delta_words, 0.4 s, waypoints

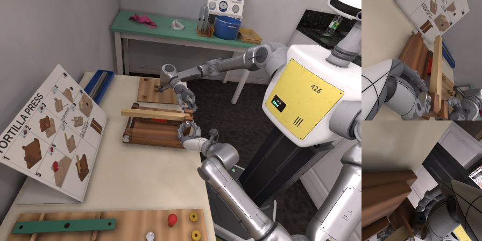R 115 559 681, 8 1 -100, 89 45 8, 23, tips 15 31 134, 26 70 135, 7 70 135, -11 46 61. L 118 556 572, -4 8 100, 85 -52 8, 16, tips 16 -35 134, 25 -68 135, 7 -68 135, -12 -47 60. Base. Camera 663, 10 68 73, 99 -15 0

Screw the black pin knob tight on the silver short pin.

R right 0 tipleft 15 open 3t500497500i499502500m500501499r500499501 L left 1 down 1 tipright 13 close 15t494488496i499505498m500507497r500500500 B500500500
